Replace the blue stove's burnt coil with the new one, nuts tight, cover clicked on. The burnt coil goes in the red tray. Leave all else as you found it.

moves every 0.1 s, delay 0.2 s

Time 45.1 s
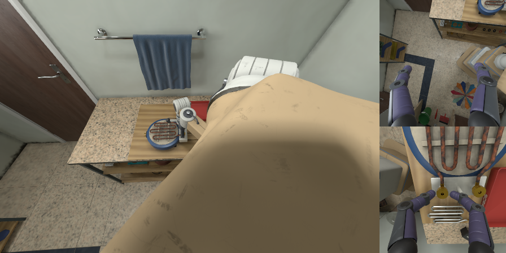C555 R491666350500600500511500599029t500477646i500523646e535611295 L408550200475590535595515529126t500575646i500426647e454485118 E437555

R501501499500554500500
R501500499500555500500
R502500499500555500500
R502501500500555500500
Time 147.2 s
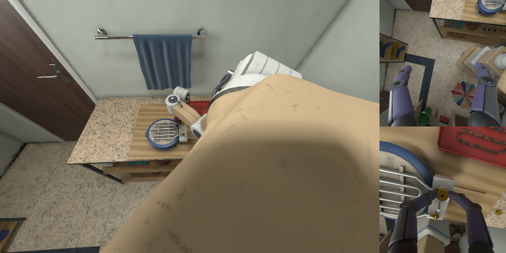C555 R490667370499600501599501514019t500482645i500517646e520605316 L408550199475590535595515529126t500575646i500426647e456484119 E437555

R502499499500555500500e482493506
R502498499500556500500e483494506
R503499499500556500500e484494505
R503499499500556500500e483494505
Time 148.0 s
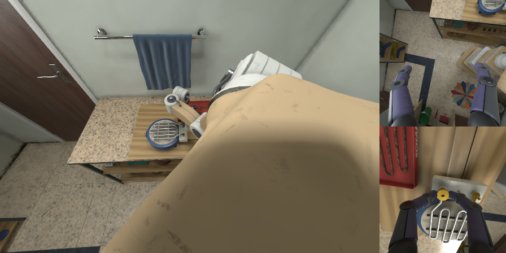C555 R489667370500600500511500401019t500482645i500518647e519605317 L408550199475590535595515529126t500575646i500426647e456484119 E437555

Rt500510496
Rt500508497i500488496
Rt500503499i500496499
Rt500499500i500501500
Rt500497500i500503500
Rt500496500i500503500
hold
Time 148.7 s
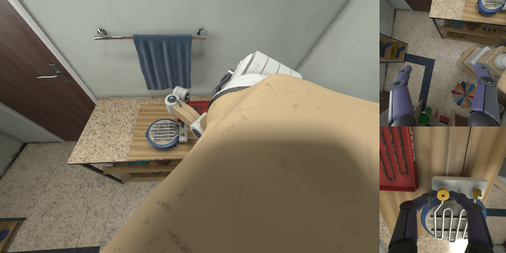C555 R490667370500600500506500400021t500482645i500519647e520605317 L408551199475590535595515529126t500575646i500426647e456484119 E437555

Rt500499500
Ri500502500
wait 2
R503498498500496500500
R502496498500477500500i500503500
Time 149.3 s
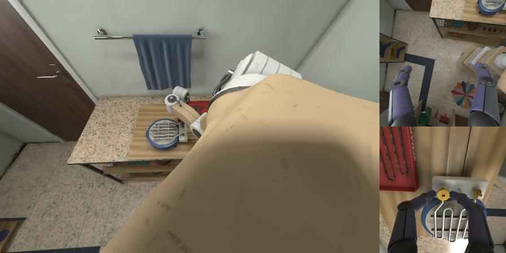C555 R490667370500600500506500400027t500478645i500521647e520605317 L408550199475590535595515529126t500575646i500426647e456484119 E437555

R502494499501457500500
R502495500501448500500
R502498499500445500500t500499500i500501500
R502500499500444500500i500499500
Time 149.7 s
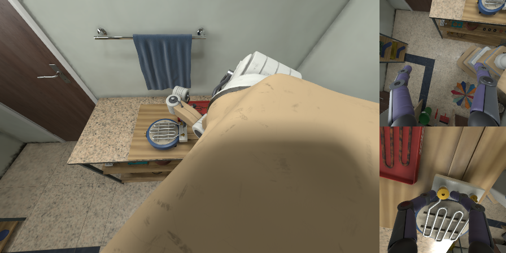C555 R489666370500600500539500408029t500478645i500523647e522605316 L408550199475590535595515529126t500575646i500426647e456484119 E437555

R502500499500444501500t500499501i500499500
R501500498500445501500
R501500498500445501500
R502500499500446501500
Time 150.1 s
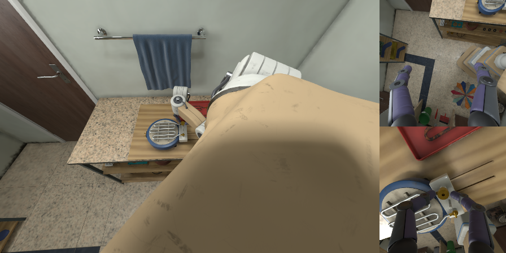C555 R489665371500600500595500468030t500477646i500523647e525607313 L408550199475590535595515529126t500575646i500426647e456484119 E437555

R502500499500445501500
R501500499501444500500
R501501498501445500500
R501501498500445501500
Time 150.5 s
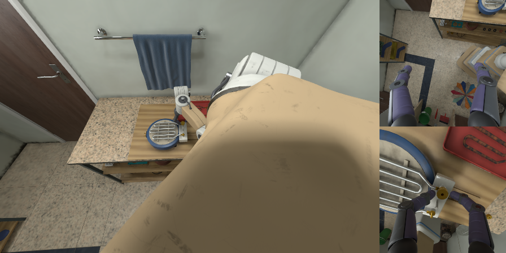C555 R490665371500600500587500549030t500477646i500523647e525608310 L408550199475590535595515529126t500575646i500426647e456484119 E437555

R501500499499445501500
R500500499500445500500
R500500499500445500500
R501500499500445501500
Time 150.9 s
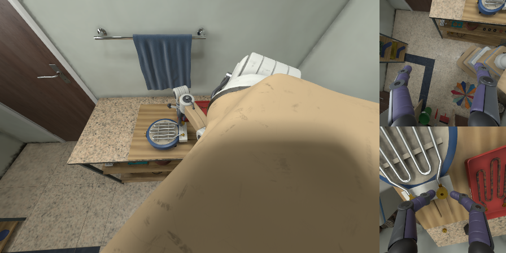C555 R490665370500600500522500597030t500477646i500523647e525608308 L408550199475590535595515529126t500575646i500426647e456484119 E437555

R501500498499444501500
R500500498499445500500
R500499499500444500500
R500499499500445501500
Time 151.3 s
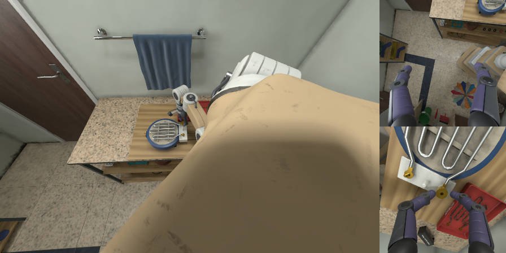C555 R490665370500600500443500582030t500477646i500523647e523608308 L408550199475590535595515529126t500575646i500426647e456484119 E437555

R500499498500444501500
R500498498500445500500
R500497498500445500500
R501497498499444500500
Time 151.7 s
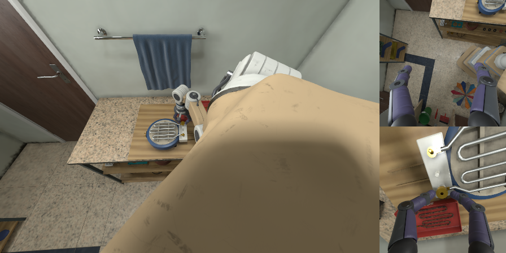C555 R489666370500600500401500511030t500477646i500523647e522607310 L408550199475590535595515529126t500575646i500426647e456484119 E437555

R501498498499445501500e494489528
R500498499500444501500
R500497499500445501500e499493519
R501497497499444500500e499496512
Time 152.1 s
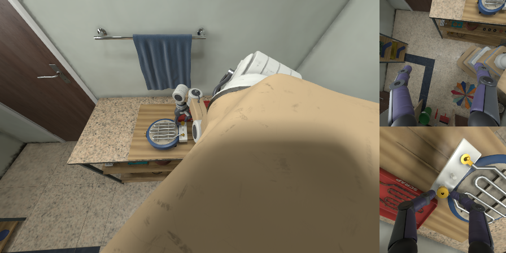C555 R490665370500600500425501434030t500477646i500523647e519606314 L408550199475590535595515529126t500575646i500426647e456484119 E437555

R500496497500444500500e500495512
R500496497500445501500e501495513
R501497498500444501500e502495512
R500499498500445501500e504496514
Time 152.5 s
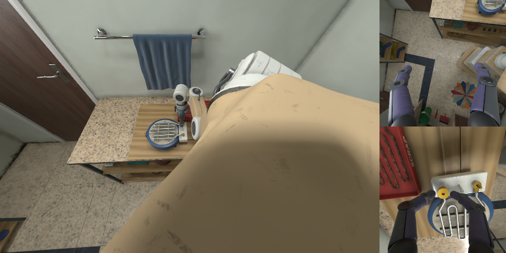C555 R489665370501600500498500400030t500477646i500523647e519605316 L408550199475590535595515529126t500575646i500426647e456484119 E437555

R500501498501447501500
R501501497501467501500
R502498497500489500500
hold
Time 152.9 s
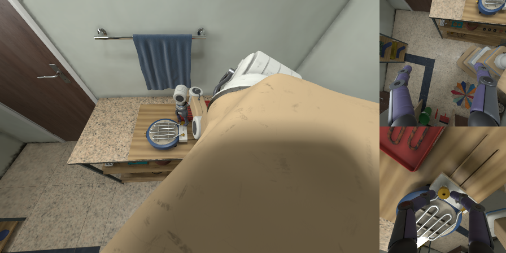C555 R489666370500600501572500430030t500477646i500523647e520605317 L408550199475590535595515529126t500575646i500426647e456484119 E437555

hold
hold
R501496498t500505500i500495500
R502496498
Rt500502500i500498500
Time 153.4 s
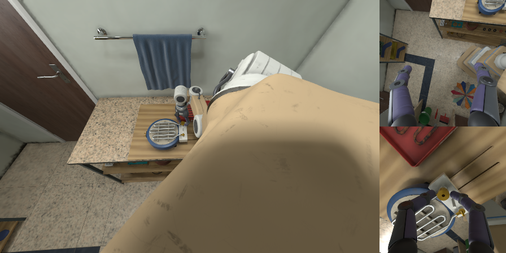C555 R490667370501600501578500438030t500477646i500523647e521604318 L408550199475590535595515529126t500575646i500426647e456484119 E437555

Rt500505498i500493498
R501496497t500511495i500485494
R501496497500503501500t500516493i500478490
R501496498500522501500t500516493i500477490
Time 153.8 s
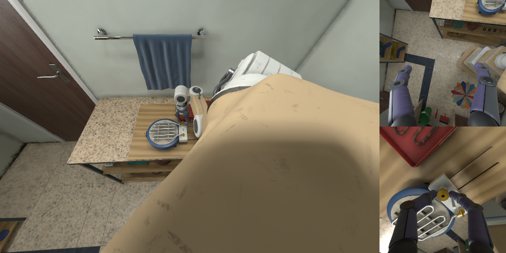C555 R490667370501600501578500437021t500481646i500519646e521604318 L408550199475590535595515529126t500575646i500426647e456484119 E437555

R500497498500544501500t500517493i500475489
R500497498500554501500t500518492i500474488
R500497498500555501500
R500498498500556500500
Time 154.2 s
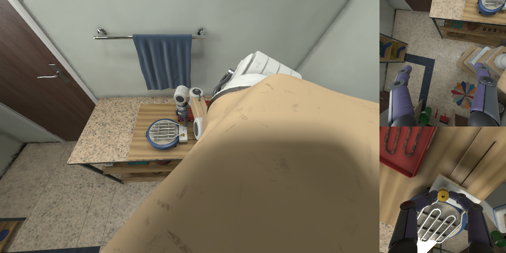C555 R490667370500600500544500410019t500483645i500518646e521605316 L408550199475590535595515529126t500575646i500426647e456484119 E437555

R500498499500556500500
R500498499501555501500
R500499499501554501500
R500499500500554500500
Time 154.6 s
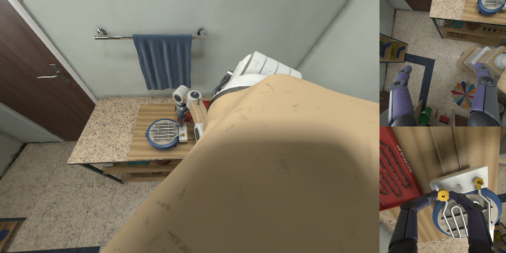C555 R490667370501600500461500408018t500483645i500518646e522607311 L408550199475590535595515529126t500575646i500426647e456484119 E437555

R500499500500554500500
R500499500501554501500
R501499500501555501500
R501499501500555500500
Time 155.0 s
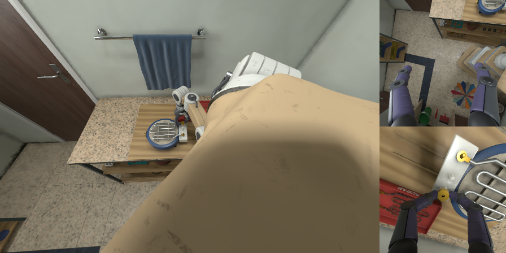C555 R490667370501600500406500466018t500483645i500518646e523608309 L408550199475590535595515529126t500575646i500426647e456484119 E437555

R501499501500555500500
R501499501500555500500
R501499501500555500500
R502499501501555500500
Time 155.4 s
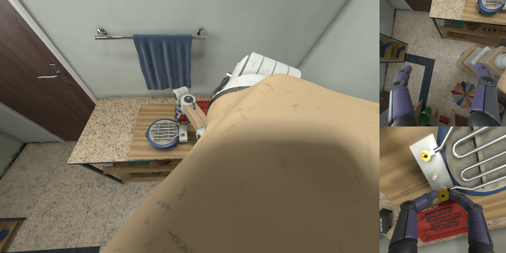C555 R490667370500600500412500547018t500483645i500518646e525608308 L408550199475590535595515529126t500575646i500426647e456484119 E437555

R502499501501556500500
R502499501500556500500
R503499501500556500500
R503499501501556500500
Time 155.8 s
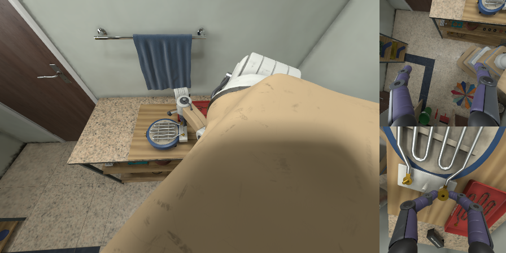C555 R490667370500600500475500597018t500483645i500518646e525608309 L408550199475590535595515529126t500575646i500426647e456484119 E437555

R503499501500554500500
R503499500500555500500e479490519
R504499500500556500500
R504498500500556499500
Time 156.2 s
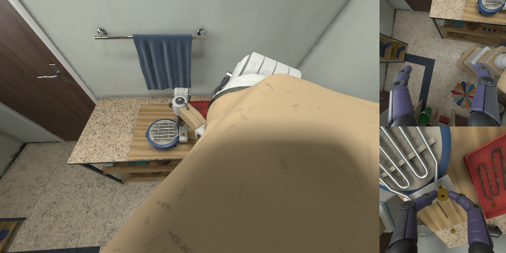C555 R490667370499600500555501583018t500482645i500517646e524608311 L409550199475590535595515529126t500575646i500426647e456484119 E437555

R504497499500557499500
R504497499500555499500e480491512
R504498499500555500500e483493508
R504498499500555500500t500518492i500476489e483494507
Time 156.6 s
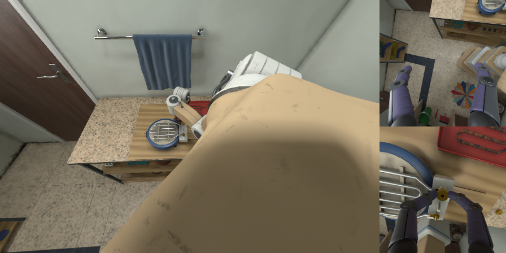C555 R490667370499600501599500514018t500482645i500517646e521606315 L409551199475590535595515529126t500575646i500426647e457484119 E437555

R504497498500556500500e483493508
R503497499500556500500t500517493i500477490e483493507
R503498499500556500500e484494506
R503498499500555500500e483494506
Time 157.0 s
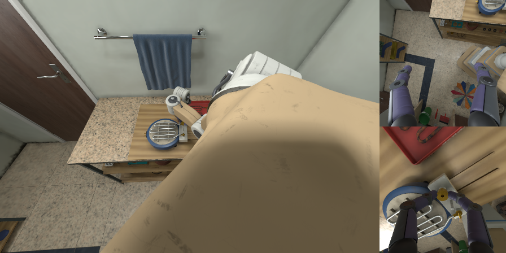C555 R490667370500600501577501436018t500482645i500517646e521605316 L409550199475590535595515529126t500575646i500426647e457484119 E437555

R503497499500551500500i500478490e481492507
R503497499500532500500t500516494
R502497499500512500500t500514494i500479491
R502497499500502500500t500513495i500480492
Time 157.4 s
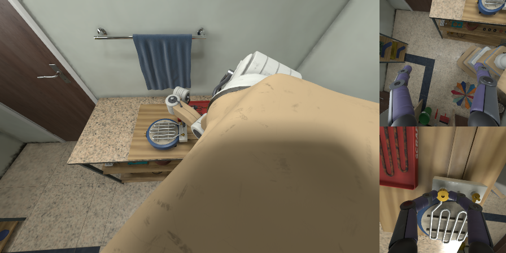C555 R490667370500600501511500401019t500483645i500518646e520605316 L408550199475590535595515529126t500575646i500426647e456484119 E437555

Ri500481492
Rt500509497i500485495
Rt500503499i500495498
Rt500499500i500501500
Rt500497500i500503500
R503498498t500496500
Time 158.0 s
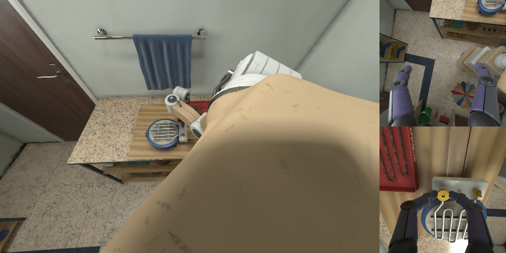C555 R490667370500600500506500400020t500482646i500519647e520605317 L408551199475590535595515529126t500575646i500426647e456484119 E437555

hold
hold
hold
hold
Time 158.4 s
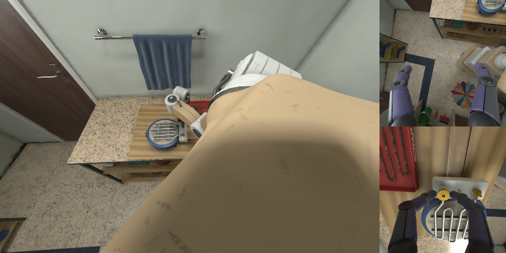C555 R490667370500600500506500400027t500478646i500522647e520605317 L408551199475590535595515529126t500575646i500426647e456484119 E437555

hold
R503498498500497500500
R503496498500477500500i500501500
R502494499500456500500
R502496499500447500500t500499500
R502499499500445500500
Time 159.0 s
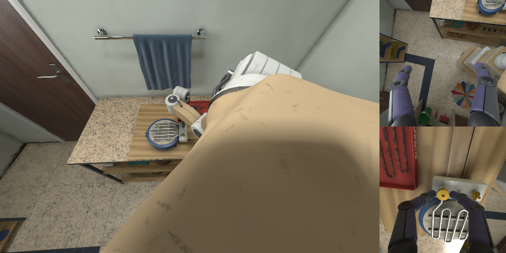C555 R490666370500600500521500402027t500478646i500522647e521605317 L408551199475590535595515529126t500575646i500426647e456484119 E437555

R501500499500445500500t500499500
R501500499500445501500t500499500
R501500498500444501500
R502500498501445501500
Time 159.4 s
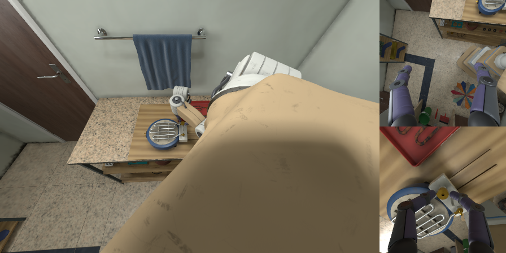C555 R490666371501600500586499448029t500477646i500522647e524607314 L408550199475590535595515529126t500575646i500426647e456484119 E437555

R502500499501444501500
R501500498500445501500
R501500499500445500500
R501501499500446500500
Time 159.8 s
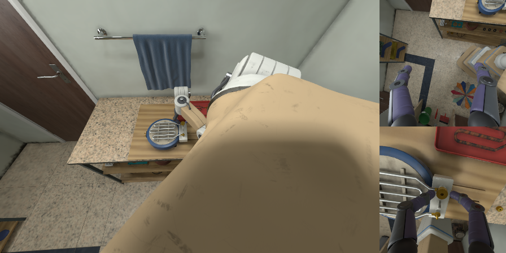C555 R490665370500600501595500530029t500477646i500522647e526608310 L408550199475590535595515529126t500575646i500426647e456484119 E437555

R501500499500446500500
R501500498500444501500
R501500498499444501500
R501500498499444500500
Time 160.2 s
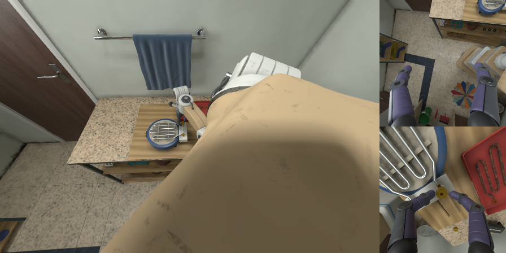C555 R490665371500600501543499591029t500477646i500522647e525608308 L408551199475590535595515529126t500575646i500426647e456484119 E437555

R501500499500444500500
R500500499500445501500
R500500499500445501500
R500499499500444500500
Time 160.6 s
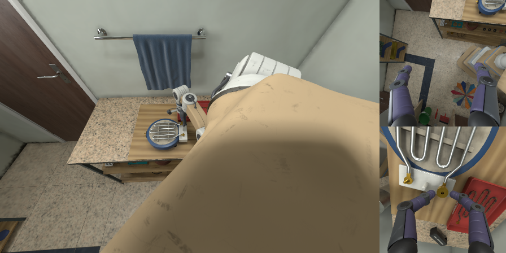C555 R490665370500600500461500592029t500477646i500522647e524608308 L408550199475590535595515529126t500575646i500426647e456484119 E437555

R500499498500445500500
R501499498499445501500
R500498498499445501500
R500498499500444500500e492491525
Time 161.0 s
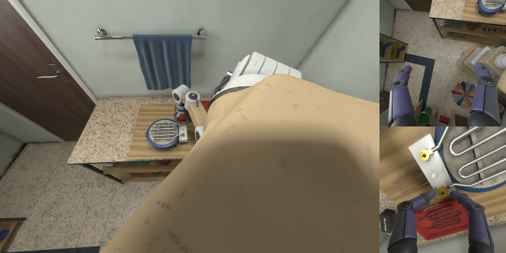C555 R490665370500600501405500532029t500477646i500522647e523608309 L408551199475590535595515529126t500575646i500426647e456484119 E437555

R501498499500445500500
R500497498499444501500
R500497498499445501500
R500497498500444500500e500492518
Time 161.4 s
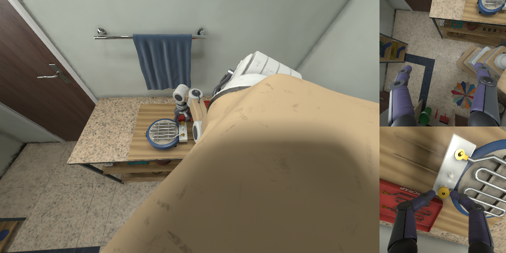C555 R490665370501600501413501451029t500477646i500522647e520606313 L408550199475590535595515529126t500575646i500426647e456484119 E437555

R501497497500444500500e502495512
R500496497500445501500e501495511
R500496498500444501500e501495513
R500497498500445501500e502496513
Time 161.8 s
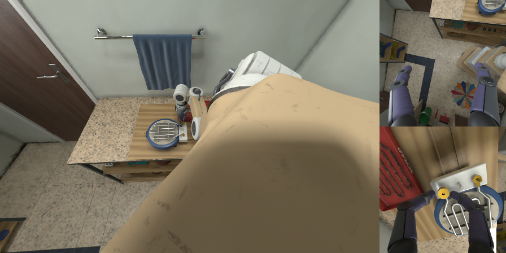C555 R490665370501600500477500403029t500477646i500522647e519605315 L408550199475590535595515529126t500575646i500426647e456484119 E437555

R501500498500445501500e505496514
R501502497501449501500
R501500497501468501500
R501498498500488500500
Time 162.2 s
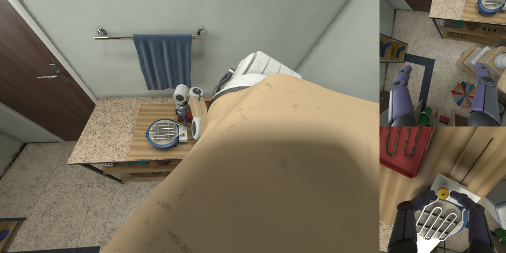C555 R490666370500600500558500418029t500477646i500522647e519605316 L408550199475590535595515529126t500575646i500426647e456484119 E437555

R501496498
hold
hold
hold
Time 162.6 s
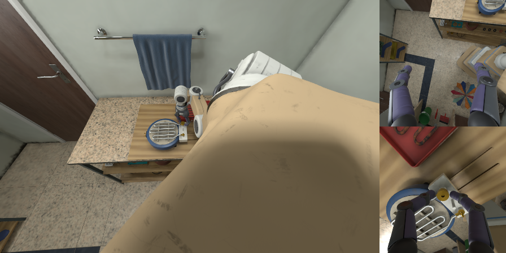C555 R490667370501600501579500438029t500477646i500522647e521604318 L408550199475590535595515529126t500575646i500426647e456484119 E437555

Rt500504500i500495500
hold
Rt500504500i500495500
Rt500504500i500499500
Rt500505498i500491497
